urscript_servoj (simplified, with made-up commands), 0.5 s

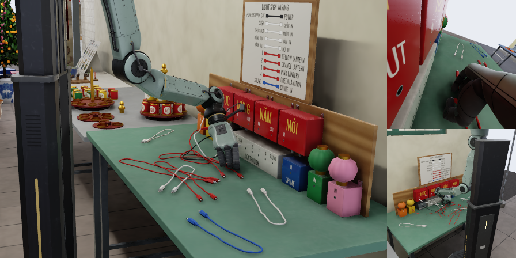R joints -35 5 69 -38 -86 134, 484 106 0, 25 2 -97, 4 -100 -1, 10, tips 22 35 129, 24 77 131, 8 52 89, -14 48 79. Torso joints 834. Base. Camera 313 -1598 546, 1 97 -23, 100 -1 2
servoj([-0.6063, 0.0935, 1.2015, -0.6568, -1.5021, 2.3428])
rq_move(232)
set_thumb([0.022, 0.035, 0.129])
set_index([0.024, 0.077, 0.131])
set_middle([0.008, 0.052, 0.089])
set_ring([-0.014, 0.048, 0.079])
set_torso([0.834])
set_base([0.000, 0.000, 0.0000])

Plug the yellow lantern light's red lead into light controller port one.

servoj([-0.6242, 0.0386, 1.3774, -0.6500, -1.6162, 2.2814])
rq_move(234)
set_thumb([0.022, 0.036, 0.129])
set_middle([0.008, 0.053, 0.089])
